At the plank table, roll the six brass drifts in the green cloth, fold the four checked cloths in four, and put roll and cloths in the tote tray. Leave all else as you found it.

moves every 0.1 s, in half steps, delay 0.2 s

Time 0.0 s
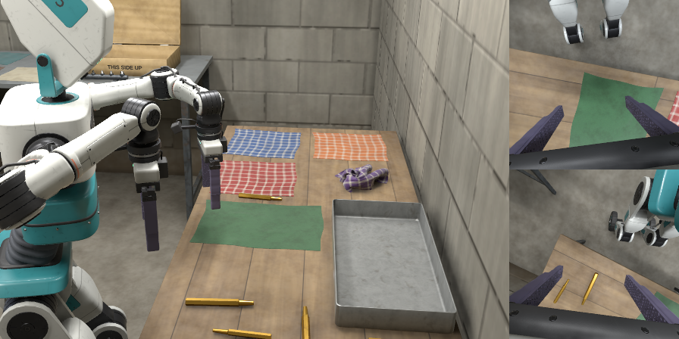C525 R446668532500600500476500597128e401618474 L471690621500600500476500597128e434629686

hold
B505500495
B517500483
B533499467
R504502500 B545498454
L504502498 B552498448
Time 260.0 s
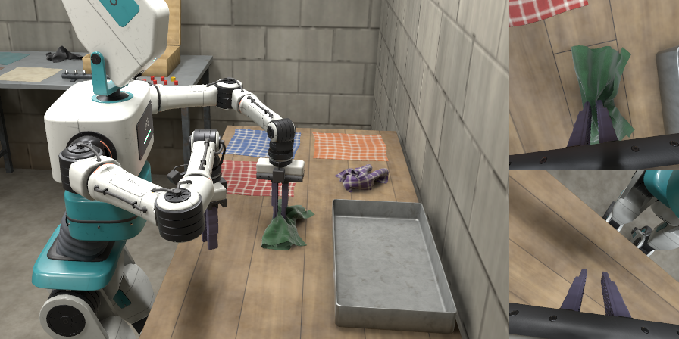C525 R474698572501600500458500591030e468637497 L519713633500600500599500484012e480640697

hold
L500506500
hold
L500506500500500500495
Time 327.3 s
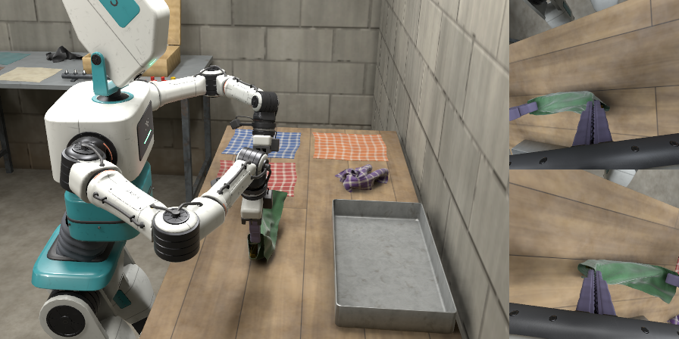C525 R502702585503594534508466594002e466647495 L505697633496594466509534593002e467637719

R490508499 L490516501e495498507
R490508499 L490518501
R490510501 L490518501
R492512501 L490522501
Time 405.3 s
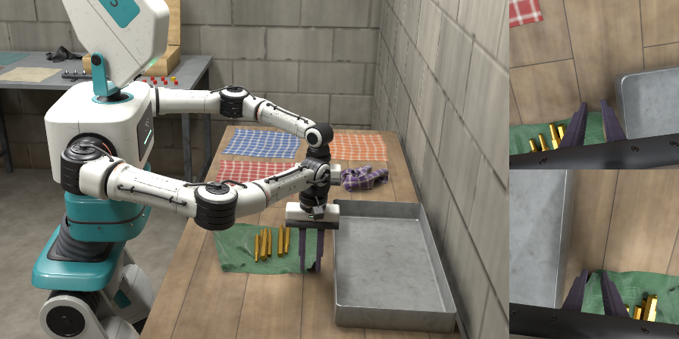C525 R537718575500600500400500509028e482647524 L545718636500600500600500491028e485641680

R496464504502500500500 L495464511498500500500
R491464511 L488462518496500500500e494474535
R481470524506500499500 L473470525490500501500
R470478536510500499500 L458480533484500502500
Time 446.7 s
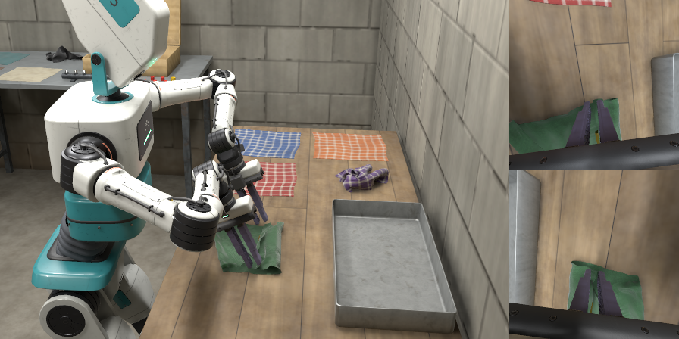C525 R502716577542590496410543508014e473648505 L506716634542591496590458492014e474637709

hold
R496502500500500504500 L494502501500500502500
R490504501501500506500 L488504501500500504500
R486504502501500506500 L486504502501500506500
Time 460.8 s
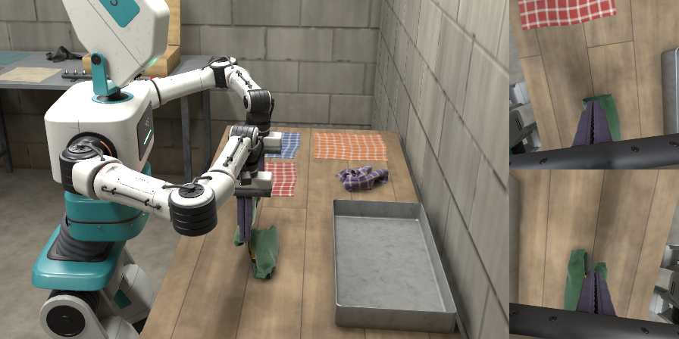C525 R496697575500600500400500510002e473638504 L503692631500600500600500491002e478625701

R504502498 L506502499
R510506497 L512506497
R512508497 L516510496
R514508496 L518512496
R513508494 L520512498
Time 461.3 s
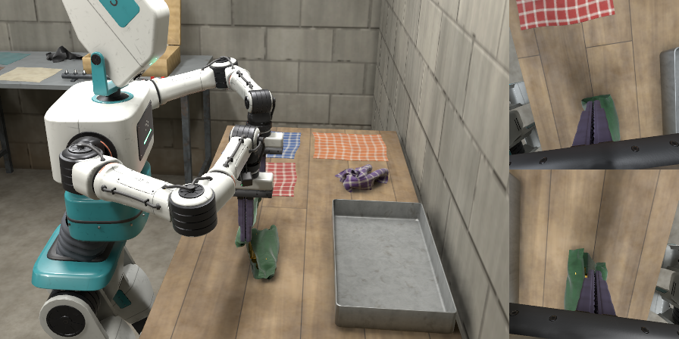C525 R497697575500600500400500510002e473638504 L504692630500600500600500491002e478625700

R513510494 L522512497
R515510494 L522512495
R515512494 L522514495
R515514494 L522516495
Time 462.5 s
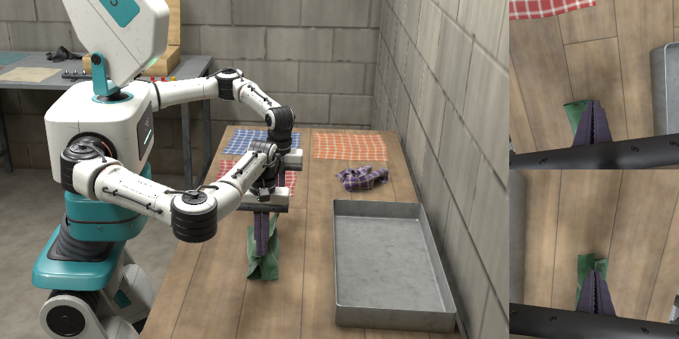C525 R506706573500600500400500509002e473642505 L518703628500600500600500491002e482632693

R510514497e500504500 L514520498
R509514495 L512520499
R509514495 L510520499
R507514495 L508518497
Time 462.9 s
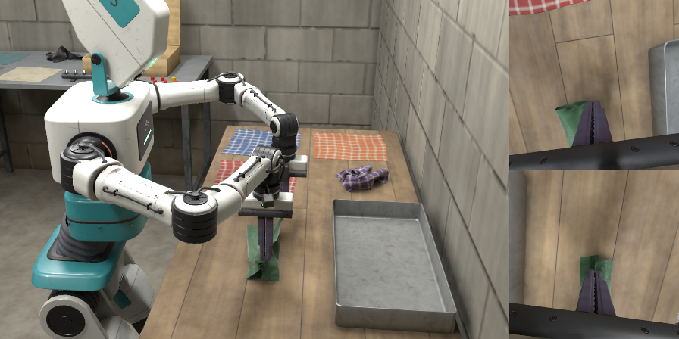C525 R508709572500600501400500510002e474643505 L521707627500600500600500491002e483634691

R507514495 L506518497
R507514495 L506516499
R506514497 L504516500
R504508498 L502510500
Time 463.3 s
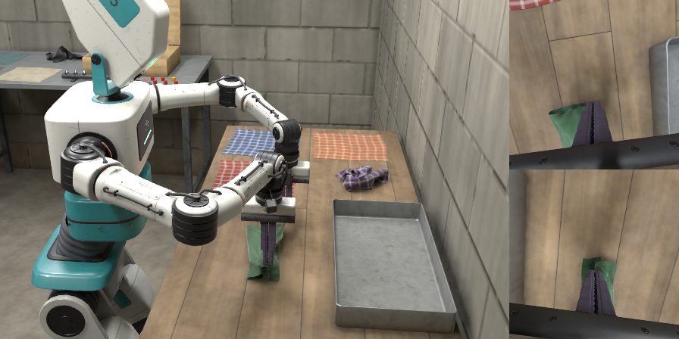C525 R510712571500600501400500510002e474644505 L522712626500600500600500491002e483636689

hold
hold
hold
R502502498 L504502500
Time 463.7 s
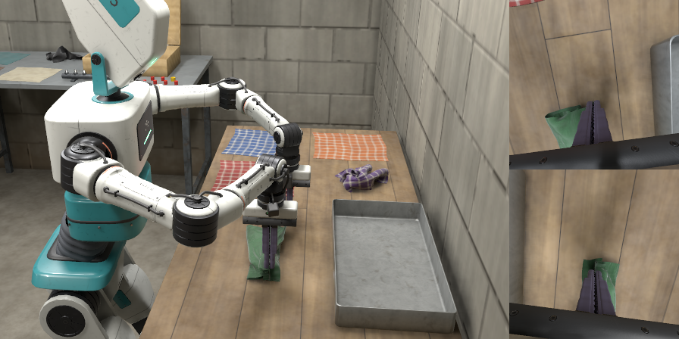C525 R511714571500600501400500509002e474645506 L523714626500600500600500491002e483638689

R504504498 L508506499e502494496
R506506497 L510508499
R506506497 L510506499500500500500
R504504496 L510506499
R504504498 L510506499
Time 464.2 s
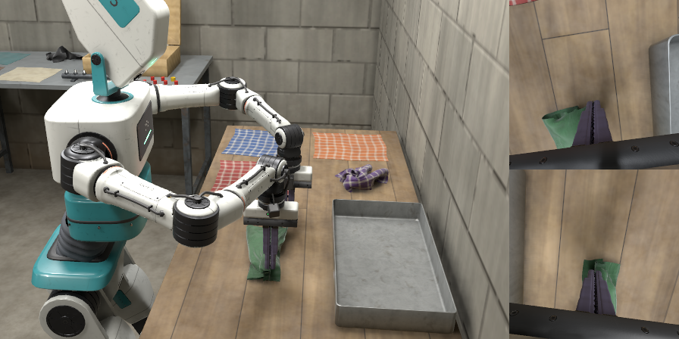C525 R512714571500600501400500510002e474646506 L525715626500600500600500491002e484637688

R506506497 L508506499
R506506497 L510508499
R505506495 L510508499
L508506499
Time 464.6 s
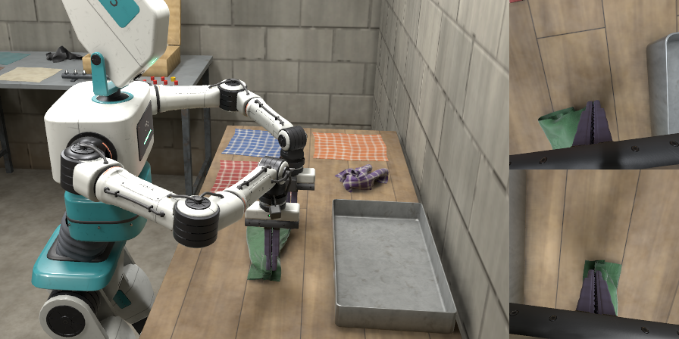C525 R512715571500600501400500510002e474646506 L526717626500600500600500491002e484638686

R502504498 L506502501
hold
hold
hold
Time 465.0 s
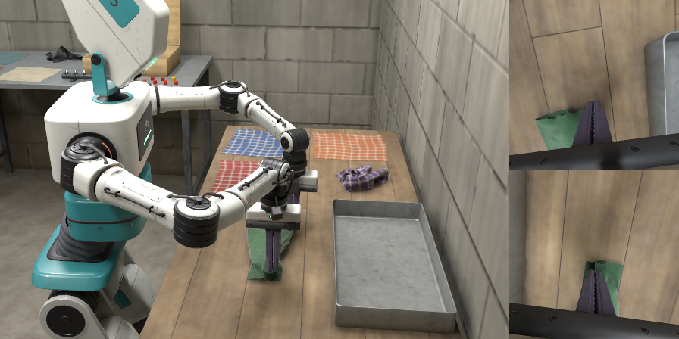C525 R513716571500600501400500510002e474646506 L528718625500600500600500491002e484639685

R500502496498500500514 L500502500500500500514
hold
L502500502
hold
hold
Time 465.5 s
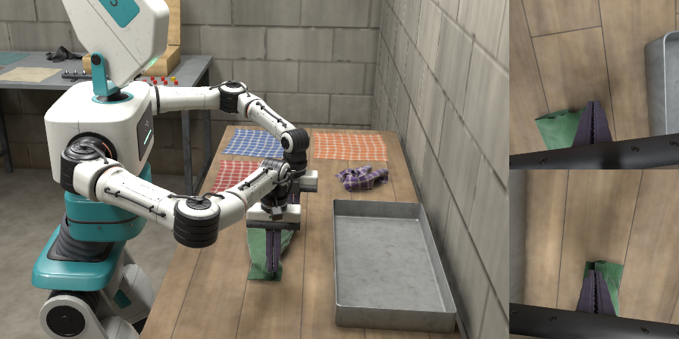C525 R513716571500600500400500510008e474646507 L528718625500600500600500491002e484639685

hold
hold
hold
hold
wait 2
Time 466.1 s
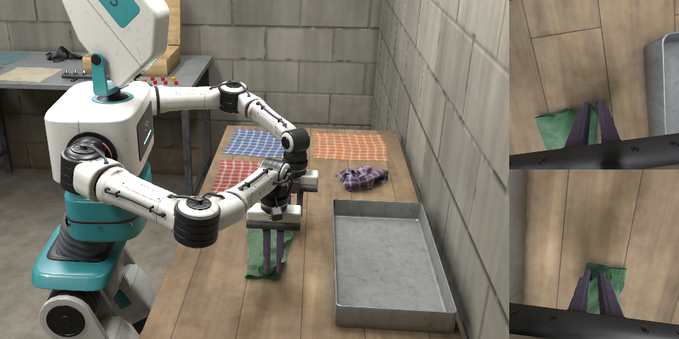C525 R513716571500600500400500510016e474646507 L528718625500600500600500491016e484639685

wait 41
R508500499 L508500499
R516502498 L516500498
R522504497 L520500498
R524502497 L520498500
R526498499 L522492499
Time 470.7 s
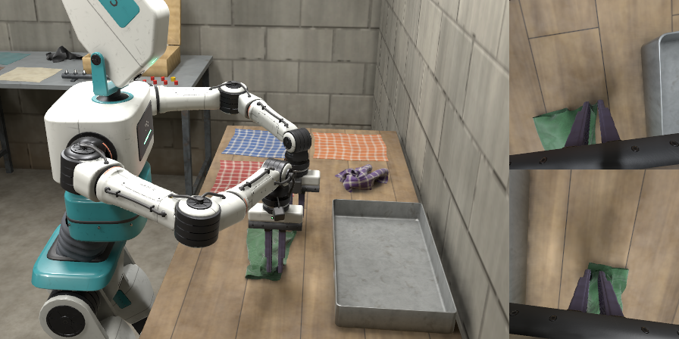C525 R515717571500600500400500510016e475646507 L530718625500600500600500491016e484639684

R528494497 L524488499
R529488493502500500500 L522480501
R527482489504500500500 L517474506496500498500
R514476482510500497500 L508472513490500499500
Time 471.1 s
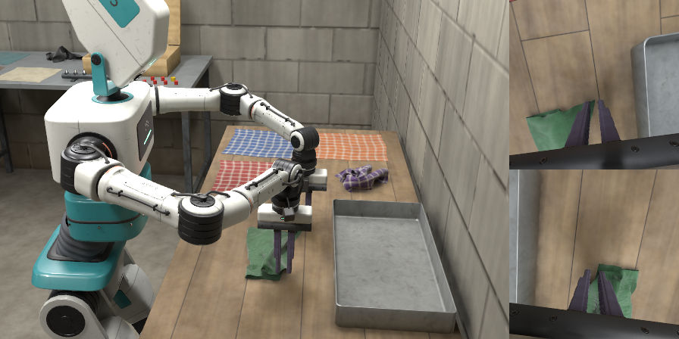C525 R520717570500600500400500510016e476646510 L534717625500600500600500491016e485639680

R499474478516500496500 L496474519484500502500
R491476477518500498500 L490478519482500502500
R490478479516500500500 L488480519484500502500
R490480481516500500500 L488482518484500502500
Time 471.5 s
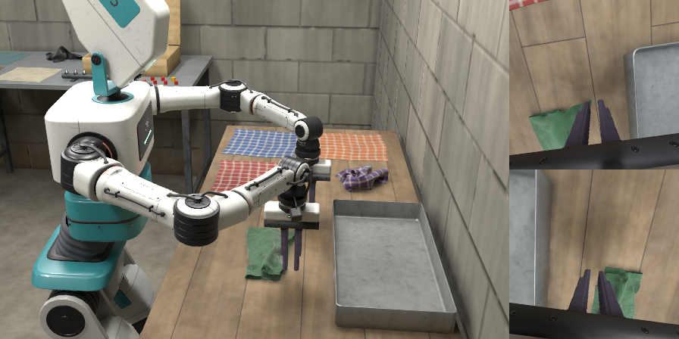C525 R524711566501600507400500510016e473645505 L537710627499600493600500491016e484638685

R490482481514500498500 L490482515486500502500
R490484483512500499500 L490484515488500501500
R492484485512500499500 L491486513488500501500e486494534
R492484485510500499500e479494478 L493488513488500501500
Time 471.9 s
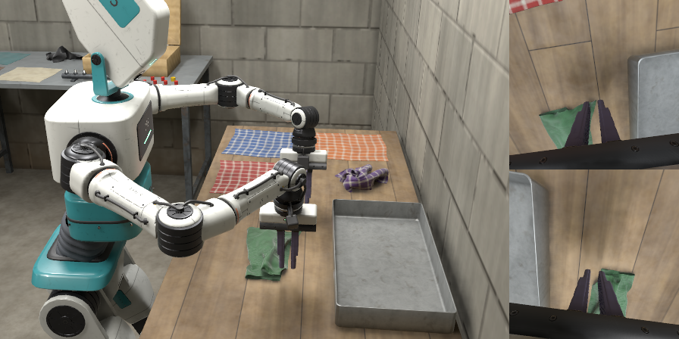C525 R521707562502598519400500510016e467645496 L534706631498598481600500491016e481638696

R492486487510498501500e482488480 L493488513490500501500
R495488491510500501500e482492482 L493490511492500501500
R497490490508500499500e484502486 L493492509492500501500
R497494494
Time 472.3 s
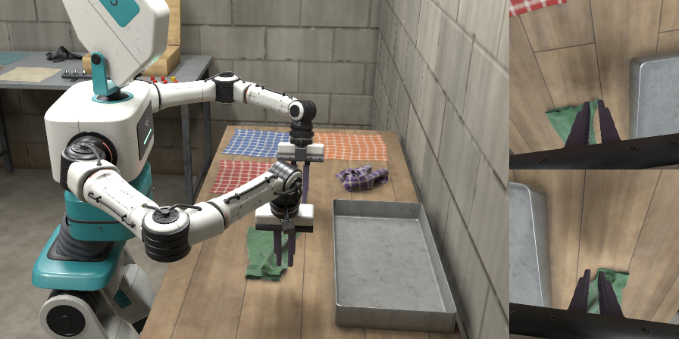C525 R520704559503596526400500509016e462644491 L533703634498596473600500491016e478637703

L498500502
hold
hold
R502506518492500501484
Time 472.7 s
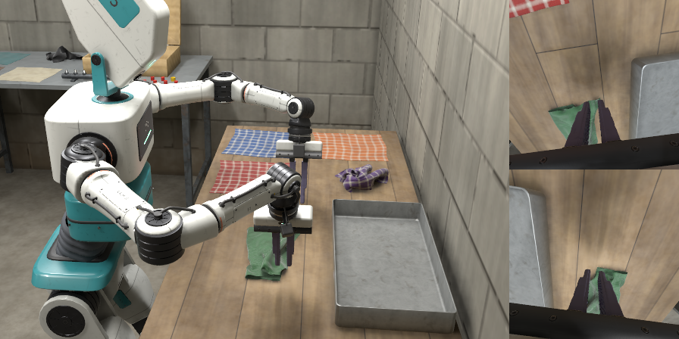C525 R519702557503595531400500509016e459644489 L532702636498595469600500491016e476638706

R506512538486500502500
R508514547482500502500
R507514545482502502500
R507514543484500500500
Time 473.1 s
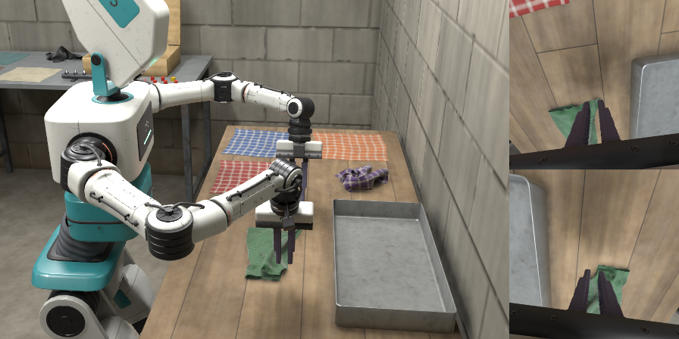C525 R520704563502597524400500509006e464644493 L532702636497595469600500491016e476638705

R507516543484500500500
R505524540482500502500
R504530536482500502500
R501538528484500500500
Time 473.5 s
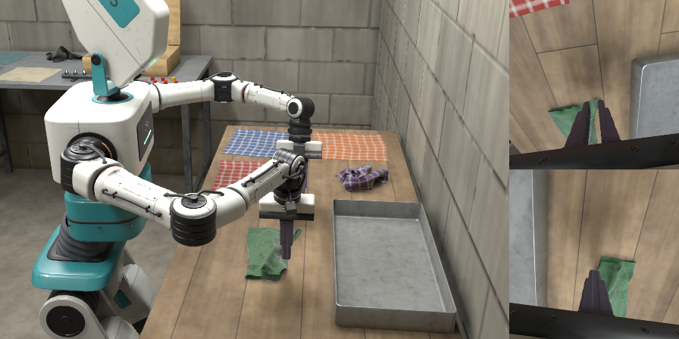C525 R522707573501599511400500509000e473644504 L532702635498595469600500491016e476638705

R501542522488500499500
R501540512494500501500
R500534504
R500526500
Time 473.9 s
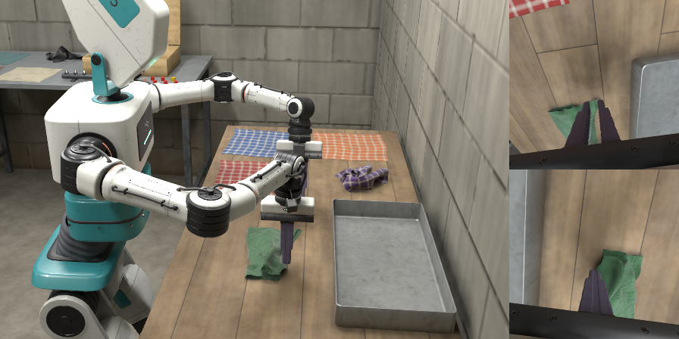C525 R522716578500600500400500509000e479646516 L532702636498595469600500491016e476638705

R500518500e500500500
hold
hold
R500504500
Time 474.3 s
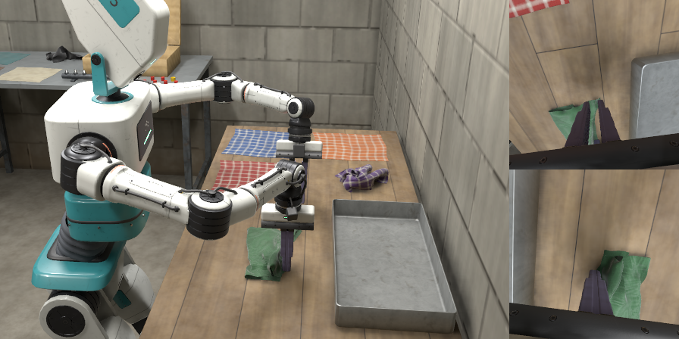C525 R522721578500600500400500509000e479648517 L532702635498595469600500491016e476638705

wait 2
R504504500
R510504497
R514504496
R514504496
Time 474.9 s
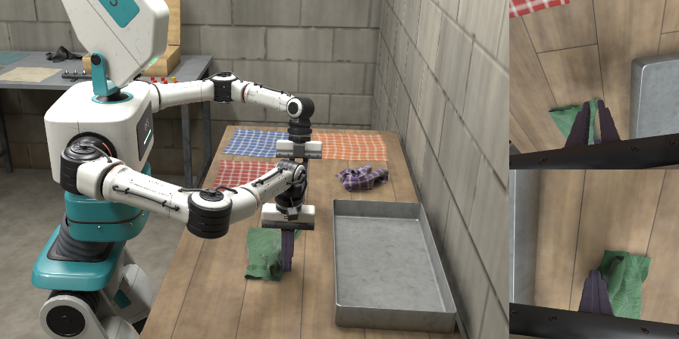C525 R523721578500600500400500509000e479647517 L531702636498595469600500491016e476638705

R512504497
R511504495
R513504494
R514504496
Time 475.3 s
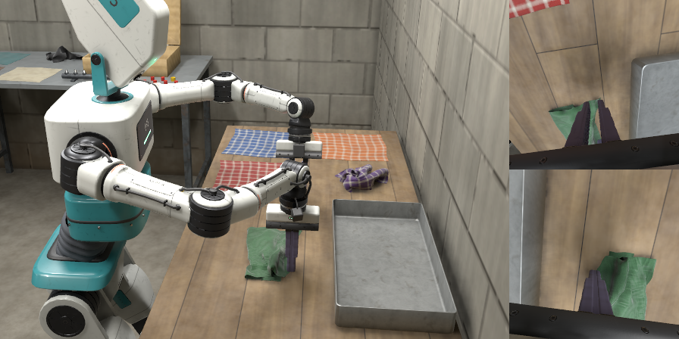C525 R525721578500600500400500509000e480647518 L532702636498595469600500491016e476638705

R514504496
R511504495
R511504495
R512504497
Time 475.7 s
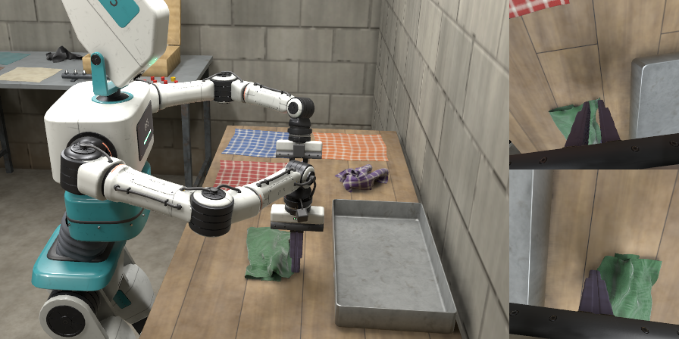C525 R528721577500600500400500509000e480647519 L532702636498595469600500491016e476638705

R508504497
hold
hold
R506504497
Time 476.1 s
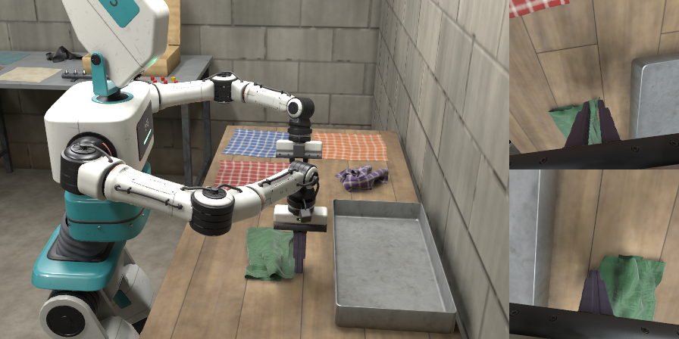C525 R530721576500600500400500509000e481647520 L532702636498595469600500491016e476638705

R512504497
R514504496
R514504496
R513504494
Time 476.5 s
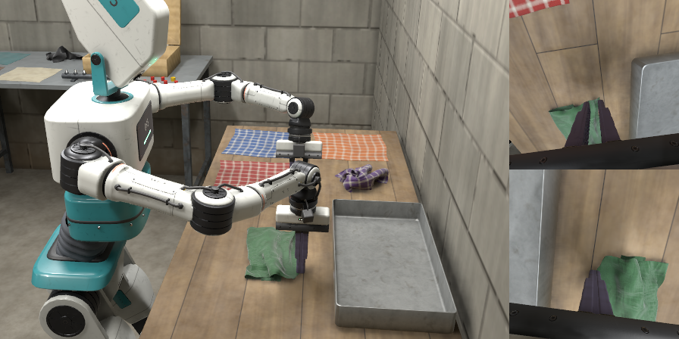C525 R531721576500600500400500509000e481647520 L532702636498595469600500491016e476638705

R512504497
R512504497
R514504496
R513504494
